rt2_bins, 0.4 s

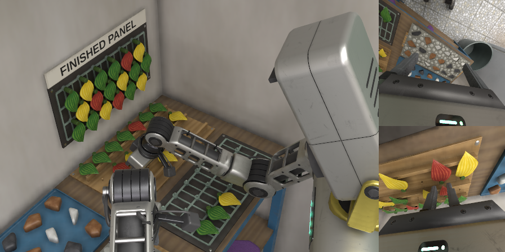R 557 -311 52, 39 -15 -91, 35 94 0, 24. L 385 123 300, 0 0 -100, 0 100 0, 110. Base. Camera 197 544 1042, 18 -72 -67, -97 -23 -1

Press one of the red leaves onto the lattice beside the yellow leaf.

0 137 124 108 128 128 128 209 128 128 128 128 128 128 0 128 128 128
